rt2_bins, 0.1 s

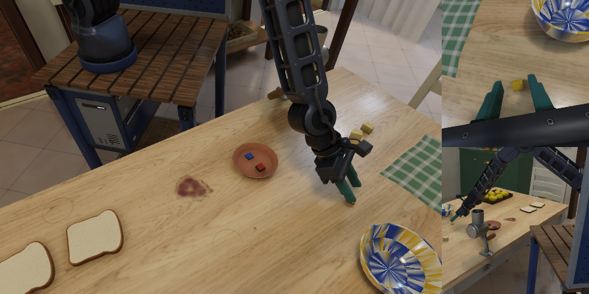R 509 743 41, 23 63 -74, 94 -34 0, 40. Camera 939 499 604, -65 -13 -75, -21 98 2

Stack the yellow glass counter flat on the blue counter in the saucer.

0 128 129 127 128 128 128 163
